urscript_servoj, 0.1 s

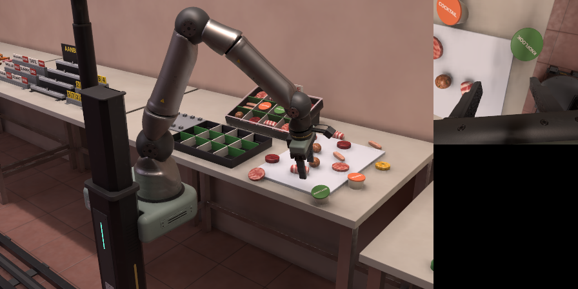R joints 56 15 -2 118 23 41 -2, 332 -357 104, 29 1 -96, -91 -30 -28, 70. Torso joints 487. Base. Camera -831 -1109 762, 66 64 -39, 69 -72 -3
servoj([0.9806, 0.2639, -0.0309, 2.0531, 0.4086, 0.7170, -0.0369])
rq_move(93)
set_torso([0.487])
set_base([0.000, 0.000, 0.0000])

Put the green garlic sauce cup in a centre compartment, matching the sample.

servoj([1.0790, 0.3377, -0.0302, 1.9694, 0.4737, 0.7435, -0.2179])
